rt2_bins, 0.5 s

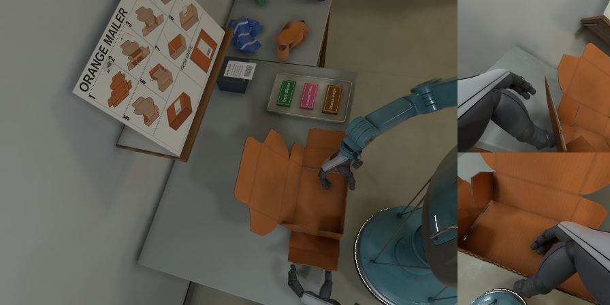R 382 -52 817, -37 46 -80, 90 -1 -43, 65, tips 15 6 124, 21 87 125, 4 87 125. L 425 227 848, 31 -90 -31, -93 -35 9, 80, tips 14 1 124, 21 -94 125, 4 -95 125. Base. Camera 437 335 1906, 28 -35 -89, -94 -28 -18

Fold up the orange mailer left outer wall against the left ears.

0 128 128 128 128 128 128 55 128 128 128 128 128 128 128 128 128 152 108 135 114 169 116 45 129 127 128 128 128 128 128 128 128 128 128 128
